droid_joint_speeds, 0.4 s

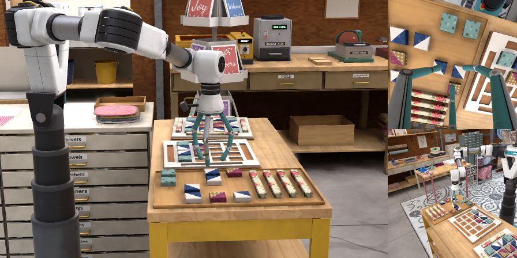R joints 95 39 -112 110 86 -70 -11, 550 -137 70, 0 0 -100, 14 99 0, 62, tips 0 -37 199, 32 19 200, -32 19 200. Torso joints 405. Base. Camera 658 -1818 605, -9 96 -25, 100 9 -1

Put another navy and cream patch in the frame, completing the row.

[-0.07, 0.06, -0.02, -0.08, -0.05, 0.04, -0.09, 0.64, 0.000, 0.000, 0.000, 0.000, 0.000, 0.000, 0.000, 0.000, 0.000, 0.000, 0.000, 0.000, 0.000]
